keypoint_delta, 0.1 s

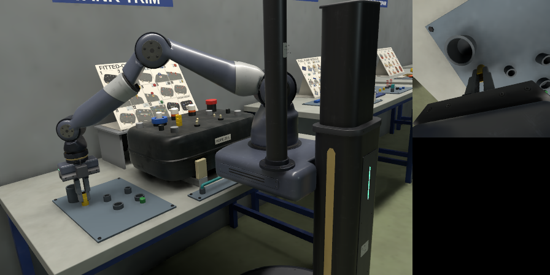R -417 418 931, 0 100 0, 81 0 58, 11. Base. Camera 447, -2 26 96, 100 7 0

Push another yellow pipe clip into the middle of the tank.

R500482500509500506491500493 B500500500
